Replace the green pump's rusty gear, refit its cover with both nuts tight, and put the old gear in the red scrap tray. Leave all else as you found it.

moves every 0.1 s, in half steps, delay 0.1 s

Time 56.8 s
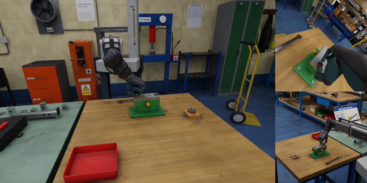C520 R499577428500600500599500513003t518530604i518563604m507533570r492528565l484531556e467526448

R496500501498614500500
R493500503498614500500t500501500i500501500m500500505r500500503l500499504
R493498503498612502500m500501511r500500505l499500509
R496498501498610502500m500501511r500502508l499500506
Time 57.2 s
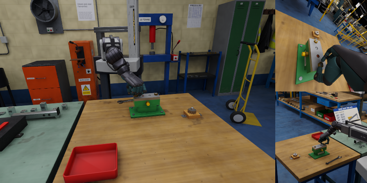C520 R498577429500600501576501436005t518529604i518565605m507532572r492528567l483531558e470526470

R498498502498608500500l499502506
R498498502498606500500m499501505l500501506
R498498500498606502500r499502505l500501506
R498498500497608503500m500501503r499501503l500501502
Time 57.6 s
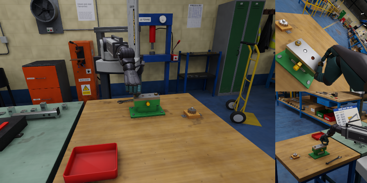C520 R498577429501600501508501400005t518530604i518565605m506534583r492530574l482532567e484525480

R498498500499610504500m500501502r499501502l500501502
R498498500498614502500m500501502l500500502
R498498500498612502500m500501502r500500501
R500498500500612502500m500502502
